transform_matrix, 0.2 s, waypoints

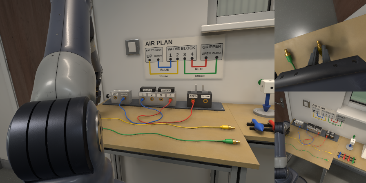R 517 286 15, 0 26 -97, 100 -1 0, 13. Camera -122 -190 318, 91 31 -25, 31 -95 -6
matrix: 0.012 1.000 0.005 0.517 0.966 -0.013 0.257 0.286 0.257 0.001 -0.967 0.015; gripper: 0.013

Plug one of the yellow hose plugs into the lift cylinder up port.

matrix: 0.013 1.000 0.006 0.517 0.966 -0.014 0.258 0.285 0.258 0.002 -0.966 0.018; gripper: 0.000
